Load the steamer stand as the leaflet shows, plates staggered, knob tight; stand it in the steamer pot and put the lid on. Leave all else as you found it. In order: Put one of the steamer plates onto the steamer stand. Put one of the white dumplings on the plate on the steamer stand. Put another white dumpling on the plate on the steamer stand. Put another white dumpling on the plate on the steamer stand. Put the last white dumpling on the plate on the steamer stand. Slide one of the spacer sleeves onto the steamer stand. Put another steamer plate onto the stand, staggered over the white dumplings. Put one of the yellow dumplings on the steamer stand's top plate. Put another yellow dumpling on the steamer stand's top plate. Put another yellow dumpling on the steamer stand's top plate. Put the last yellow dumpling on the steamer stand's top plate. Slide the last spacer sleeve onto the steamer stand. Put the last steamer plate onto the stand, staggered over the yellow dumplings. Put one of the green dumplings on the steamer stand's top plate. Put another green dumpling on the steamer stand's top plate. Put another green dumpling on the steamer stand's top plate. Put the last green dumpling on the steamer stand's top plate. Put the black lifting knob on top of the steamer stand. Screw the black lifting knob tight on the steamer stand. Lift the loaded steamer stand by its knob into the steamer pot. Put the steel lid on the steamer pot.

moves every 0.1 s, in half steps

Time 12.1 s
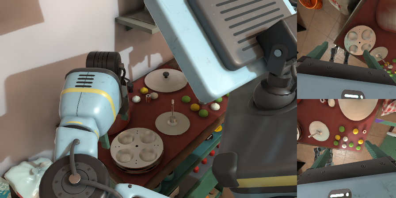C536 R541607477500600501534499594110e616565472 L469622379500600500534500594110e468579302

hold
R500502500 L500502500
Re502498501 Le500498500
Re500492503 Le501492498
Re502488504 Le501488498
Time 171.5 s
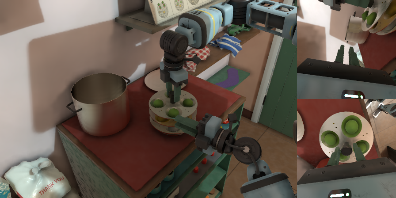C536 R514635437500600500547500412035e577569480 L513625392419501558500600500016e581652291

R500500500500500500500
hold
R500500500500524500500
R500500500500564500500
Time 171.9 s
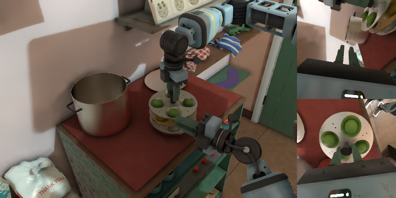C536 R514635437500600500540500408030e577569480 L513625392419501558500600500016e581652291

R500500500500592500500e502498501
R500500500500602500500
R500500500500604500500
R500500500500604500500e502500501
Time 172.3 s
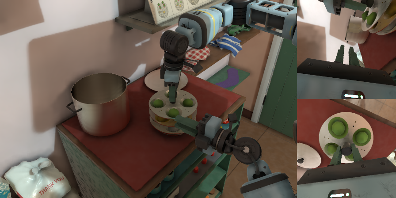C536 R514635437500600500469500405030e577570480 L513625392419501558500600500016e581652292

R500500500500602500500
R500500500500602500500
R499500502498604499500e500498500
R499500502498604499500
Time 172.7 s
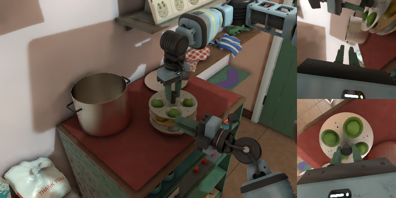C536 R514635437500600500411500454030e577570480 L513624392419501558500600500016e581652292

R500500500500604500500
R500500500500602500500
R502500501500602500500e502498501
R502500501500604500500
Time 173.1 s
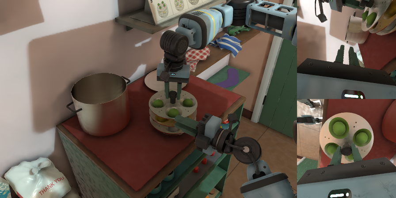C536 R514635437500600500405500530030e577570480 L513625392419501558500600500016e581652292

R502500501498604499500
R500500500498602499500e501500498
R500500500498602499500
R500498500498604499500
